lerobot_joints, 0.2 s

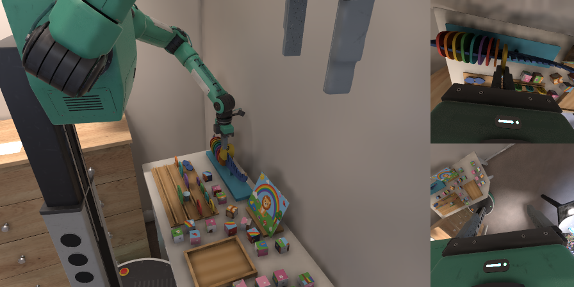R joints 141 -11 104 98 41 84 102, 420 -550 800, 0 0 -100, 0 -100 0, 110. L joints 51 56 -97 99 58 -57 68, 448 334 157, 0 0 -100, 24 -97 0, 5. Torso joints 920. Base. Camera 292 -847 889, 8 85 -52, 99 -11 -2
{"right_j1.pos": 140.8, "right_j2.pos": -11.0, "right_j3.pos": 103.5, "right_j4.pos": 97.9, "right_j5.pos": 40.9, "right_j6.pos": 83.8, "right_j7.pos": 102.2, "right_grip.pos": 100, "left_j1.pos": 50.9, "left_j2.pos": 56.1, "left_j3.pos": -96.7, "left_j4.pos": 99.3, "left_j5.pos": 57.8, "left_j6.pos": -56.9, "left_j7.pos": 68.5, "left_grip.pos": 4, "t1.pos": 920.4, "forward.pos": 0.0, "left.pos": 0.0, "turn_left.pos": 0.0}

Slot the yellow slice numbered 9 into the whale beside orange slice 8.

{"right_j1.pos": 140.8, "right_j2.pos": -11.0, "right_j3.pos": 103.5, "right_j4.pos": 97.9, "right_j5.pos": 40.9, "right_j6.pos": 83.8, "right_j7.pos": 102.2, "right_grip.pos": 100, "left_j1.pos": 50.5, "left_j2.pos": 55.7, "left_j3.pos": -96.7, "left_j4.pos": 98.5, "left_j5.pos": 57.8, "left_j6.pos": -56.4, "left_j7.pos": 68.2, "left_grip.pos": 0, "t1.pos": 920.3, "forward.pos": 0.1, "left.pos": -0.1, "turn_left.pos": 0.0}
